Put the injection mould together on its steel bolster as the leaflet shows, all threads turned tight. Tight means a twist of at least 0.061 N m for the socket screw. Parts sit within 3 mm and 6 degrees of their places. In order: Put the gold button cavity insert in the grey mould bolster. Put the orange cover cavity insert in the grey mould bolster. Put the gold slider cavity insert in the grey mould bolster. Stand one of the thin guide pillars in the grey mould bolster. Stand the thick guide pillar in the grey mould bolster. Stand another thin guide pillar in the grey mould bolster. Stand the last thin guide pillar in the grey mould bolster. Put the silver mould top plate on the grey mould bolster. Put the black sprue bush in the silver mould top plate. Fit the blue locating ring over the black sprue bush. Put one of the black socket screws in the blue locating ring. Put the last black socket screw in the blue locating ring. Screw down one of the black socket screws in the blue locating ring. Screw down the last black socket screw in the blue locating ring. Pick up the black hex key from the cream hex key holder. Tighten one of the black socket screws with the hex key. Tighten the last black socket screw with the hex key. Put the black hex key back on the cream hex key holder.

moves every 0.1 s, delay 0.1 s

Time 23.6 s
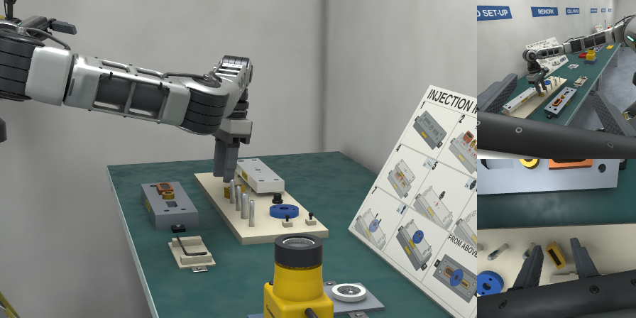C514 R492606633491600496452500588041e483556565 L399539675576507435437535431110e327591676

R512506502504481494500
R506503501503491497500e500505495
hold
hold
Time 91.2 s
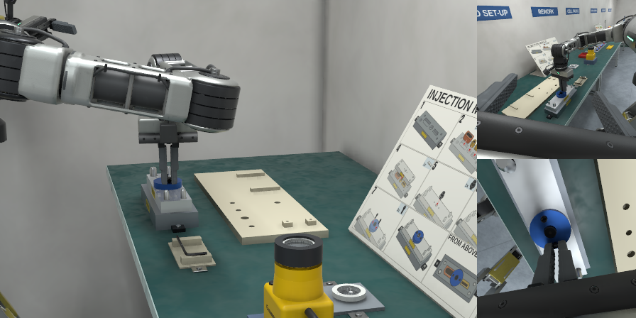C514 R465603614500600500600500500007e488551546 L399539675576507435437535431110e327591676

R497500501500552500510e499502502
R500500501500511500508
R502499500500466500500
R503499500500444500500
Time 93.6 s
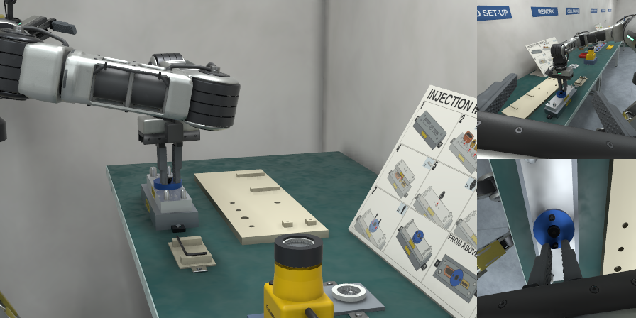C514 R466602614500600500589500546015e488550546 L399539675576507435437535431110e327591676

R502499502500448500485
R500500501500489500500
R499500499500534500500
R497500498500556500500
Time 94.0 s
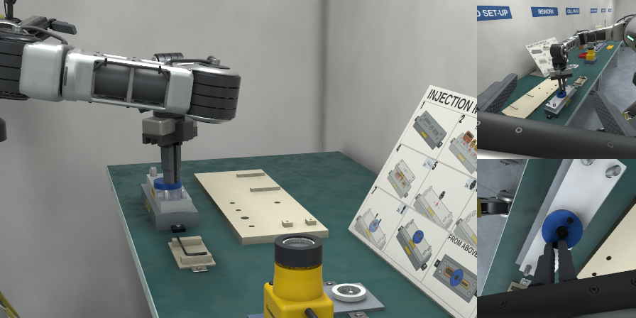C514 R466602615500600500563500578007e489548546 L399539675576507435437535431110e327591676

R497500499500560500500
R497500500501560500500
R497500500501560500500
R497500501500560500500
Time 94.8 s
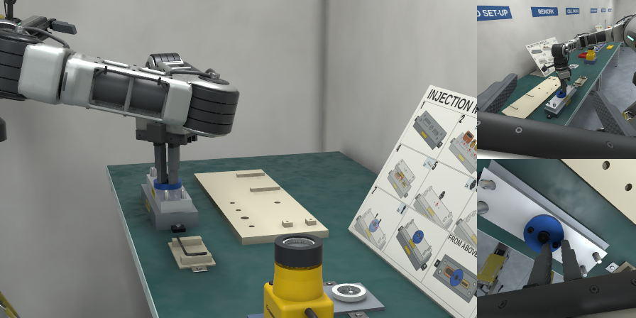C514 R465602614500600500592500461015e488553546 L399539675576507435437535431110e327591676

R503500499500440500500
R503500501500440500500
R503500501500440500500
R502500502500440500500
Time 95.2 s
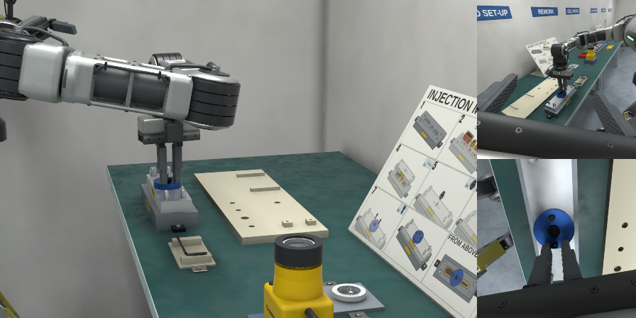C514 R466602614500600500588500547015e488550546 L399539675576507435437535431110e327591676

R502500502500444500500
R501500501500464500500
hold
R500500500
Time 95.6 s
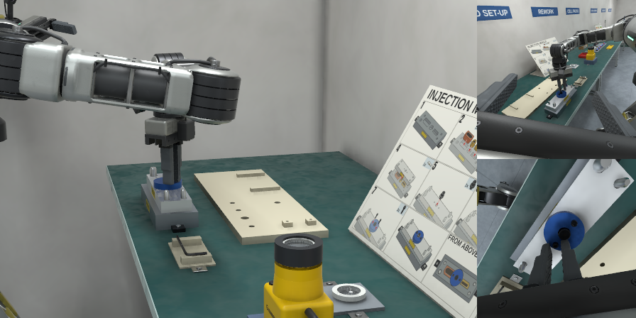C514 R466602615500600500542500591015e488548546 L399539675576507435437535431110e327591676

hold
R500500500500504500485
R499500499500525500500e500499500
R498500498500547500500
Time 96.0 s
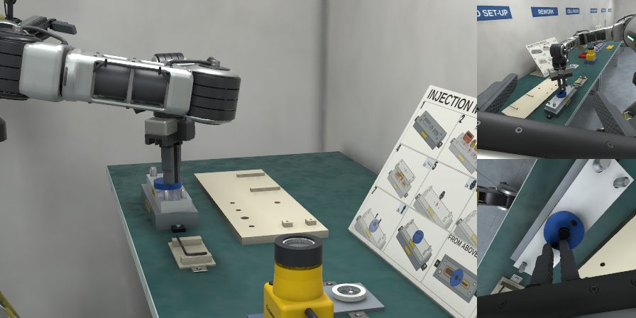C514 R466602615500600500548500588007e488548546 L399539675576507435437535431110e327591676

R498500498500558500500
R497500499500560500500
R497500499500560500500
R497500500500560500500
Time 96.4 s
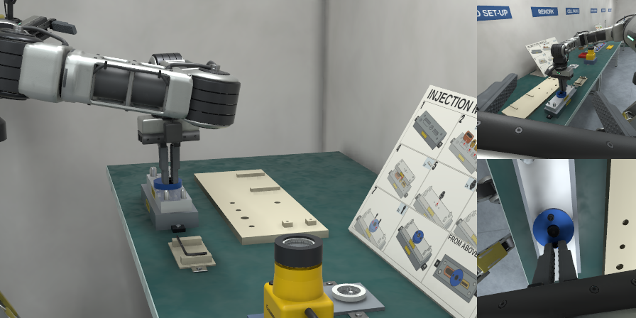C514 R465602614500600500597500522007e488550546 L399539675576507435437535431110e327591676

R497500501500560500500
R498500501500552500510
R500500500500510500508
R502500500500466500500
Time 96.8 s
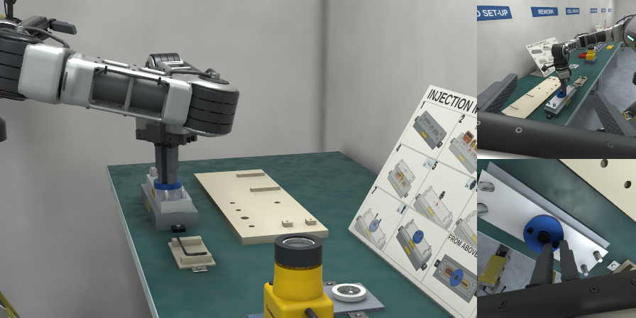C514 R464602614500600500586500449017e488553546 L399539675576507435437535431110e327591676

R503500500500445500500
R503500500500440500500
R503500500500440500500
R503500501500440500500
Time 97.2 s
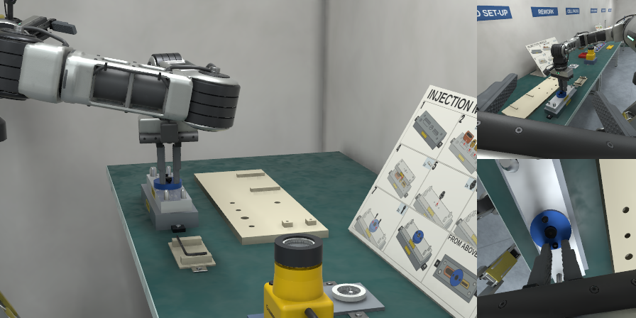C514 R466602614500600500597500526015e488551546 L399539675576507435437535431110e327591676

R502500501500440501500
R501500502500448501485
R500500500500489500500
R499500499500534500500e500500500
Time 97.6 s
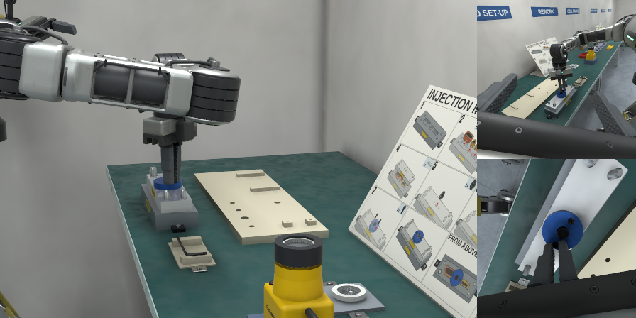C514 R466602615500600500552500585007e488549546 L399539675576507435437535431110e327591676

R498500498500556500500
R497500499500560500500
R497500499500560500500
R497500500500560500500
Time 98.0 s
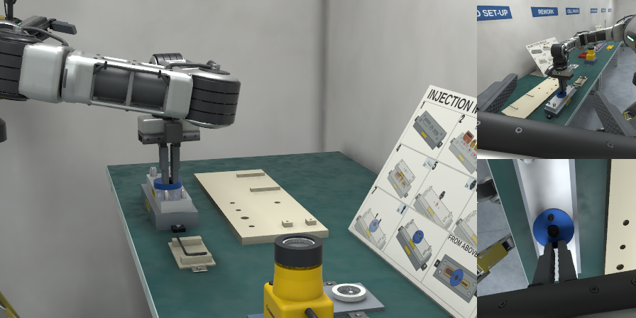C514 R465602614500600500597500522007e488550546 L399539675576507435437535431110e327591676

R497500501500560500500
R498500501500552500510
R500500500500510500508
R501500499500466500500
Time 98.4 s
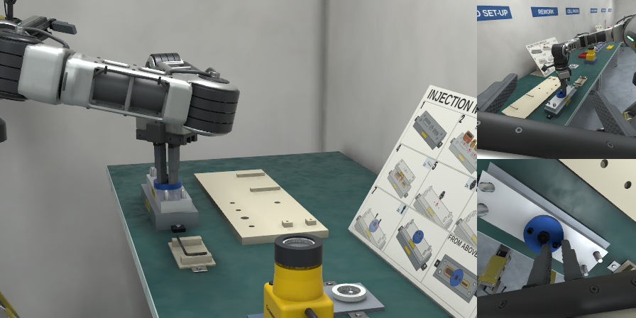C514 R464602614500600500586500449017e488553546 L399539675576507435437535431110e327591676

R503500499500445500500
R503500500500440500500
R503500501500440500500
R503500501500440500500
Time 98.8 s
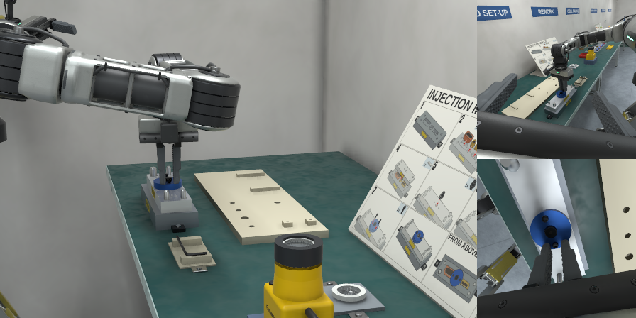C514 R466602614500600500597500526015e488551546 L399539675576507435437535431110e327591676

R503500502500440500500
R502500502500448500485
R500500500500489500500
R498500498500534500500
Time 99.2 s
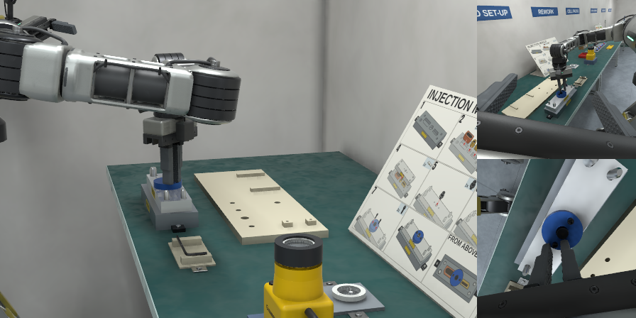C514 R466603615500600500552500585007e488548546 L399539675576507435437535431110e327591676

R498500498500556500500e500501498
R497500499500560500500
R497500500500560500500
R497500500500560500500
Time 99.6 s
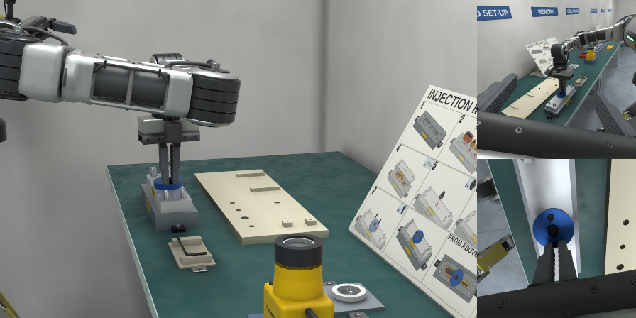C514 R465603614500600500597500522007e488549546 L399539675576507435437535431110e327591676

R497500501500560500500
R498500501500552500510
R500500501500510500508
R501500500500466500500
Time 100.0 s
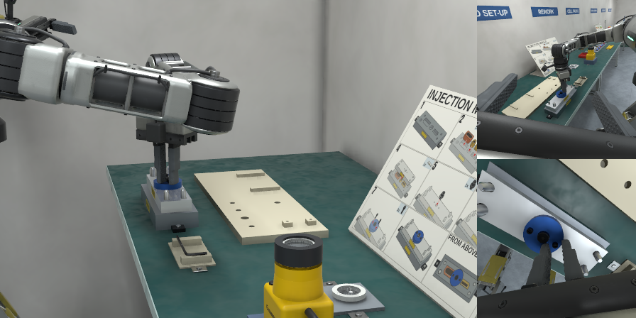C514 R464602614500600500586500449017e488552546 L399539675576507435437535431110e327591676

R502500499500445500500
R503500499500440500500
R503500500500440500500
R503500501500440500500
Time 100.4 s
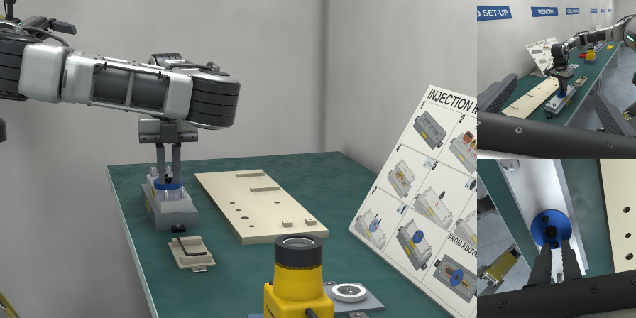C514 R465603614500600500597500526015e488550546 L399539675576507435437535431110e327591676

R503500502500440500500
R502500502500448500485
R500500500500489500500
R499500499500534500500
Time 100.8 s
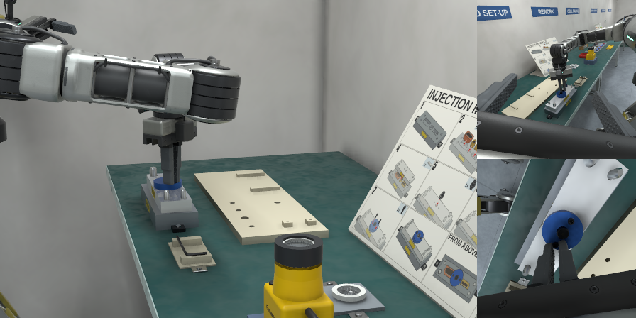C514 R466603615500600500552500585007e489548546 L399539675576507435437535431110e327591676

R498500498500556500500
R497500499500560500500
R497500499500560500500
R497500500500560500500
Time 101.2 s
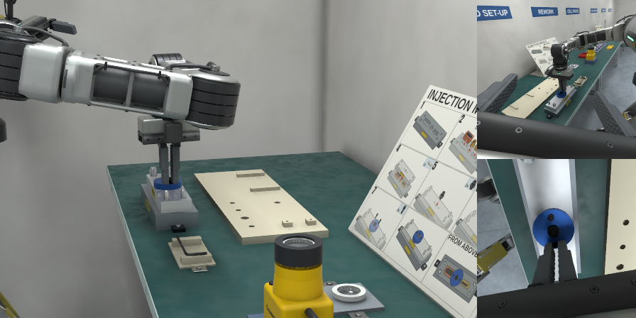C514 R465603614500600500597500522007e488550546 L399539675576507435437535431110e327591676

R497500501500560500500e499504502
R497499501500556500500
R498499501500535500500
R500499501500513500500
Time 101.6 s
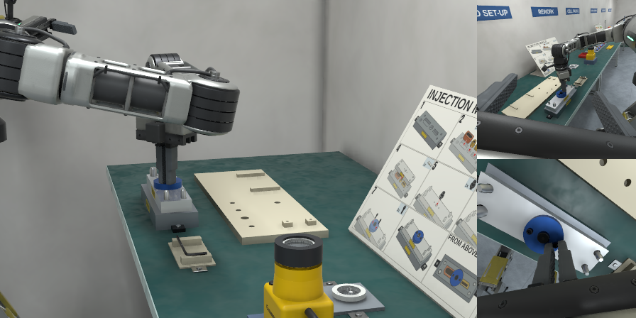C514 R464603614500600500583500444007e488552546 L399539675576507435437535431110e327591676

R500499500
hold
R500499500500496500510
R501499500500475500508
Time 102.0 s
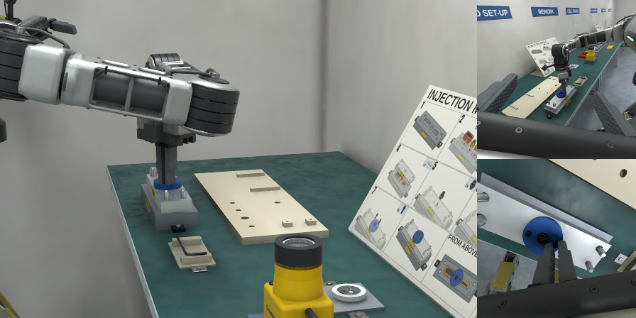C514 R464603614500600500580500440011e488553546 L399539675576507435437535431110e327591676

R502500499500453500500
R503501499500442500500
R503500500500440500500
R503500500500440500500
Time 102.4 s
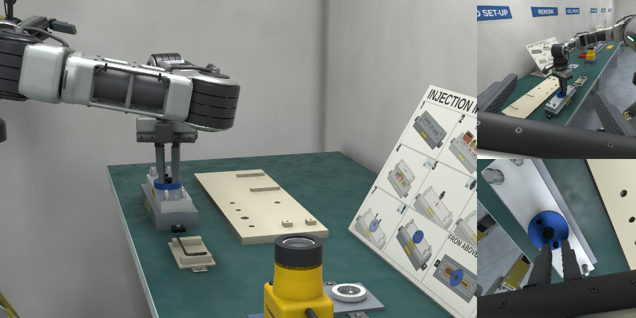C514 R465602614500600500600500504015e488551546 L399539675576507435437535431110e327591676

R503500501500440500500
R503500502500440500500
R502500502500448500485
R500500500500489501500
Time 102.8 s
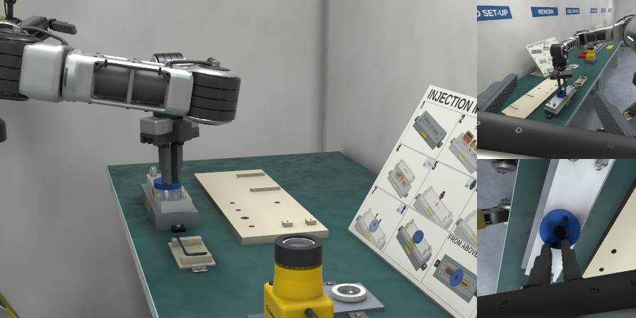C514 R466602615500600500561500579015e488548546 L399539675576507435437535431110e327591676

R498500499500534500500
R498500498500556500500
R497500499500560500500
R497500499500560500500e500502498
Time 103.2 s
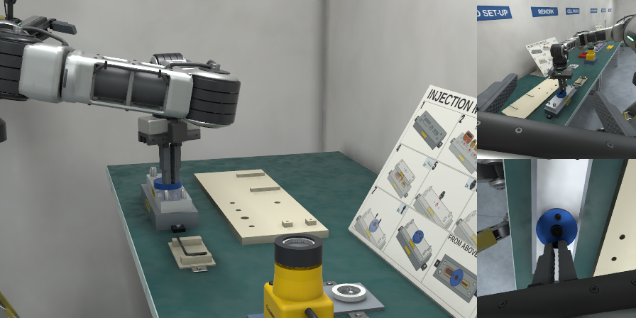C514 R466603614500600500590500544007e488550546 L399539675576507435437535431110e327591676

R497500500500560500500
R497500501500560500500
R498500501500552499510
R500500501500511499508
